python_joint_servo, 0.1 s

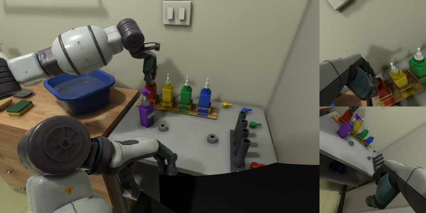R joints 16 -5 -52 138 -67 -115 19, 377 -19 911, 0 -39 -92, 95 -29 12, 50, tips 22 23 154, 30 93 155, 6 93 154. L joints 76 43 -53 96 36 -79 53, 833 244 937, 0 -1 -100, -98 -19 0, 32, tips 21 -32 153, 30 -84 154, 6 -85 154. Torso joints 479. Base. Camera 163 -145 1306, 74 37 -57, 44 -90 -2
right.servo_j([0.284, -0.079, -0.908, 2.413, -1.174, -2.008, 0.332])
right.gripper.move(0.050)
right.move_thumb(0.022, 0.023, 0.154)
right.move_index(0.030, 0.093, 0.155)
right.move_middle(0.006, 0.093, 0.154)
left.servo_j([1.335, 0.742, -0.920, 1.683, 0.620, -1.381, 0.928])
left.gripper.move(0.032)
left.move_thumb(0.021, -0.032, 0.153)
left.move_index(0.030, -0.084, 0.154)
left.move_middle(0.006, -0.085, 0.154)
torso.move(0.479)
base.move(0.000, 0.000, 0.000)

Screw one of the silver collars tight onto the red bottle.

right.move_index(0.030, 0.092, 0.155)
right.move_middle(0.006, 0.094, 0.154)
left.servo_j([1.335, 0.739, -0.921, 1.683, 0.618, -1.383, 0.930])
left.gripper.move(0.025)
left.move_thumb(0.021, -0.035, 0.154)
left.move_index(0.029, -0.082, 0.155)
left.move_middle(0.006, -0.081, 0.154)
